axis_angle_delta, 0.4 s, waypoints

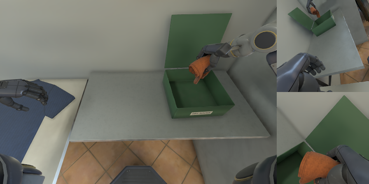R 515 -275 202, 7 2 -100, 94 32 7, 21, tips 15 27 124, 21 63 125, 4 63 125, -12 57 122, -28 59 109. L 354 398 152, 5 -13 -99, -38 92 -14, 53, tips 15 -13 125, 21 -80 125, 4 -81 126, -12 -81 122, -28 -83 109. Base. Head 0 52. Camera 108 1 545, 62 0 -78, 0 -100 0

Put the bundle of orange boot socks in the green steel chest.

right position: 0.3 0.0 -12.1; rotation: 0.16 0.98 0.13 0.2; gripper: 1.9; thumb: 0.0 0.1 -0.1; index: 0.0 -0.1 0.0; middle: 0.0 -0.1 -0.1; ring: 0.0 0.0 0.0; little: 0.0 0.0 0.0
left gripper: 5.3; thumb: 0.0 0.0 0.0; index: 0.0 0.0 0.0; middle: 0.0 -0.1 0.0; ring: 0.0 0.1 0.0; little: 0.0 0.0 0.0
base: 0.0 0.0 0.0
